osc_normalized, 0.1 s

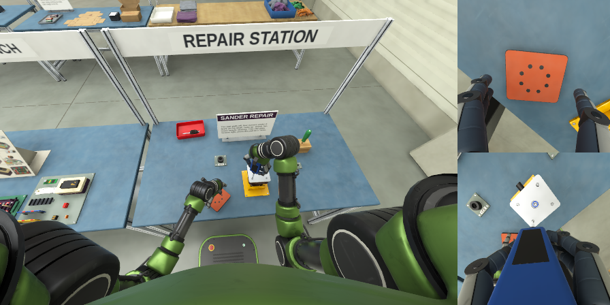R 421 -150 280, -1 -1 -100, -60 -80 1, 35, tips 0 -27 144, 12 25 146, -12 25 146. L 378 44 61, 0 0 -100, 72 -70 0, 126, tips 0 75 146, 12 -74 147, -12 -74 147. Base. Head -4 58. Camera 99 -4 944, 53 -4 -85, -7 -100 0

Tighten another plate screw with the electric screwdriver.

[0.000, 0.000, 0.000, 0.000, 0.000, 0.000, 0.68, 0.000, 0.000, 0.000, 0.000, 0.000, 0.000, 0.000, 0.000, 0.000, 0.000, 0.000, 0.000, 0.000, 0.000, 0.000, -1.00, 0.000, 0.000, 0.000, 0.000, 0.000, 0.000, 0.000, 0.000, 0.000, 0.000, 0.000, 0.000, 0.000, 0.000]
